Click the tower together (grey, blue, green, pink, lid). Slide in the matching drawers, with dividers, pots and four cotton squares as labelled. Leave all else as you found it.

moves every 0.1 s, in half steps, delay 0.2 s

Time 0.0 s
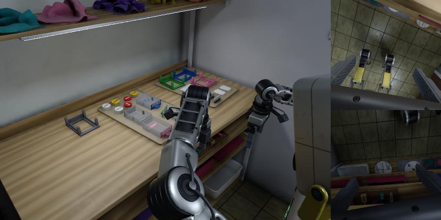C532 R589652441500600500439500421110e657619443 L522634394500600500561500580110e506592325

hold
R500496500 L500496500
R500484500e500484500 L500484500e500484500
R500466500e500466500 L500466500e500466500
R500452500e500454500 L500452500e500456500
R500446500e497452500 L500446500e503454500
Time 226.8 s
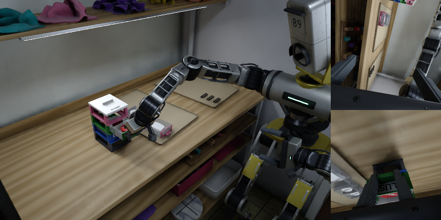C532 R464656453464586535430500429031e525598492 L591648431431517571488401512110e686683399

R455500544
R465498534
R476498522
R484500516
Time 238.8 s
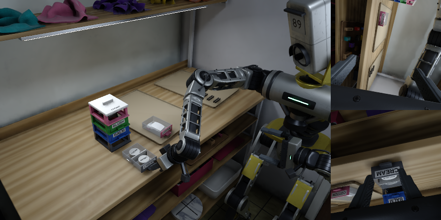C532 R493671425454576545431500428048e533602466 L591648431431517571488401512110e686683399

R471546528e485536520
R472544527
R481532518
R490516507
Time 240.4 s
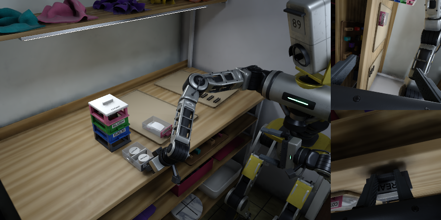C532 R486678432455577545430500429031e530607471 L591648431431517571488401512110e686683399

R481518518
R491506509
R498500501
R500500500
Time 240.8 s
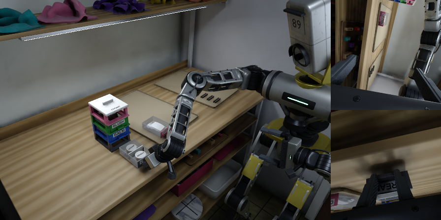C532 R483680435455577545430500429031e529608473 L591648431431517571488401512110e686683399

hold
hold
R483500514501498502500
R466500531502498503500e489512525
R459500539e487516534
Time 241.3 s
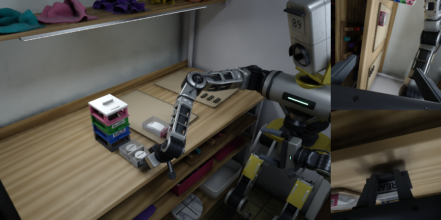C532 R482680436454577544431500428031e529608474 L591648431431517571488401512110e686683399

R464500535e491506526
R469500529
R475498523
R484498516
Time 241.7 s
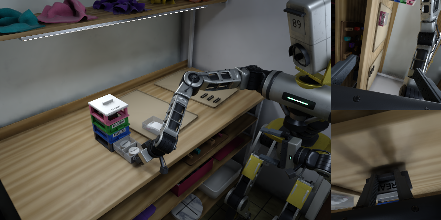C532 R474680444454576545431500428031e527609480 L591648431431517571488401512110e686683399

hold
R498500501501500502500
hold
hold
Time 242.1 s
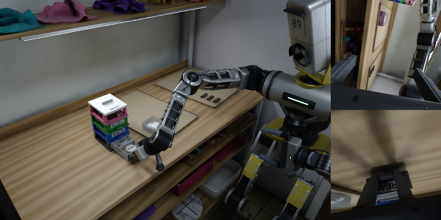C532 R472680446453576545431500428031e526609481 L591648431431517571488401512110e686683399

hold
hold
hold
hold
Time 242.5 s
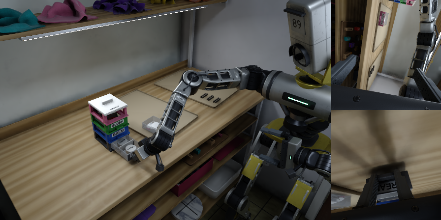C532 R472680446453576545431500428031e526610481 L591648431431517571488401512110e686683399

R491498509
R479498519501502502500
R462500537501504502500
R450502547500504500500
R445500554500504500500
R444498552500504500500
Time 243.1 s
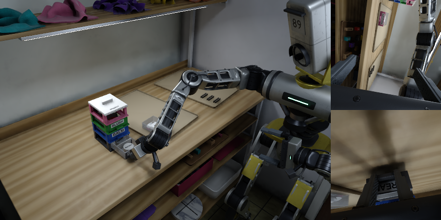C532 R466680451454576546430500429031e525611484 L591648431431517571488401512110e686683399

R451500545501504502500
R461500538
R472498527501502502500
R483498517
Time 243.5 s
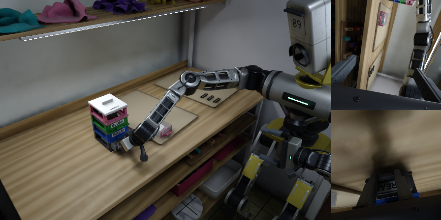C532 R455681462455576547428500431031e525613486 L591648431431517571488402512110e686683399

R490500510
R493500507
hold
R498500501
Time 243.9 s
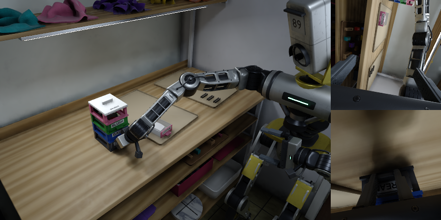C532 R451681465456576547427500431031e525614486 L591648431431517571488401512110e686683399

hold
hold
hold
hold
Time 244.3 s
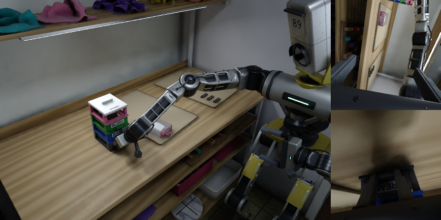C532 R451681466456576547427500431031e525614486 L591648431431517571488401512110e686683399

hold
hold
R498500501500500500515
hold
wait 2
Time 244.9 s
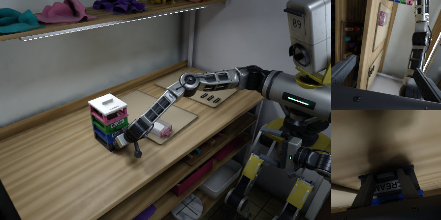C532 R451681466456576547427500431046e525615486 L591648431431517571488401512110e686683399

R505494494
R514480485
R527462479
R543448474
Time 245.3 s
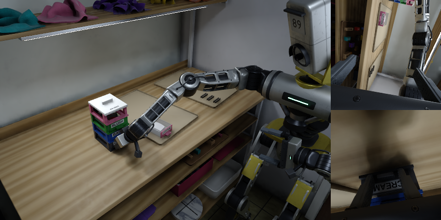C532 R452679464455576547427500431046e525613486 L591648431431517571488401512110e686683399

R559450483500498500500
R578470506500496500500
R592490530500494500503e495480587
R607498544499494498500
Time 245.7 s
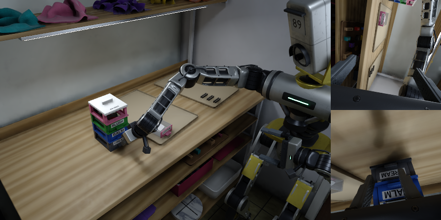C532 R464670461454576546429500430046e524604495 L591648431431517571488401512110e686683399

R616500550499494498500
R622502551502494499500
R622502551502492499500
R616502550500492497500
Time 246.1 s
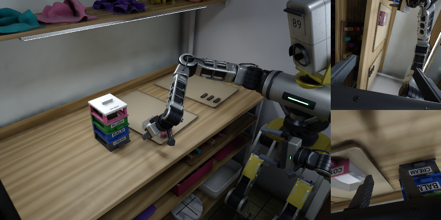C532 R488669471452576543433499426049e525602514 L591648431431517571488401512110e686683399

R601502546
R575502533502498499500
R545502519502498499500
R521504509
